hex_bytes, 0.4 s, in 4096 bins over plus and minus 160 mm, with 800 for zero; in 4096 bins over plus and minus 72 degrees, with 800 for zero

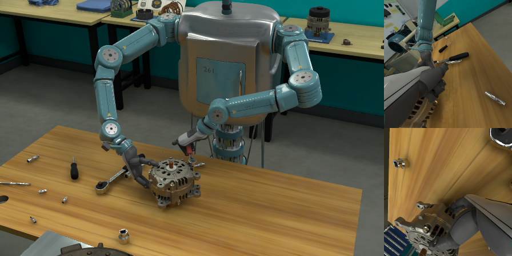R -128 864 1238, 87 0 -49, -1 100 -1, 80, tips 21 -1 125, 22 94 125, 3 94 125. L -14 859 1337, 6 99 14, 99 -7 8, 0, tips 54 -100 78, 24 -43 56, 5 -40 53. Base. Camera 958, -1 48 87, 100 1 0

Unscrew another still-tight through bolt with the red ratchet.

80080080080080080053280080080080280580E80080080077BA5E8067AD7EAA80FFF800800800800800800800800800800800800
